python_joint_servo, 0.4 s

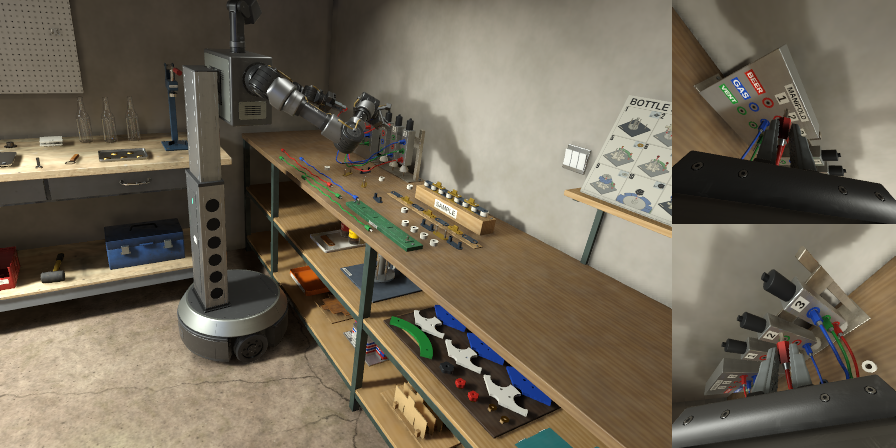R joints 51 33 -37 101 -51 -51 131, 709 -207 1133, 84 23 -50, -17 -76 -63, 16. L joints 54 40 -57 103 -20 -47 131, 718 207 1131, 91 -23 -36, 14 -64 76, 16. Torso joints 853. Base. Camera -635 -1941 1572, 49 77 -41, 86 -51 7
right.servo_j([0.894, 0.573, -0.648, 1.765, -0.890, -0.893, 2.295])
right.gripper.move(0.016)
left.servo_j([0.947, 0.703, -0.995, 1.797, -0.342, -0.827, 2.294])
left.gripper.move(0.016)
torso.move(0.853)
base.move(0.000, 0.000, 0.000)

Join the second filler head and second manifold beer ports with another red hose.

right.servo_j([1.059, 0.461, -0.734, 1.589, -1.191, -0.910, 2.300])
right.gripper.move(0.000)
left.servo_j([1.074, 0.646, -1.022, 1.613, -0.585, -0.586, 2.205])
left.gripper.move(0.000)
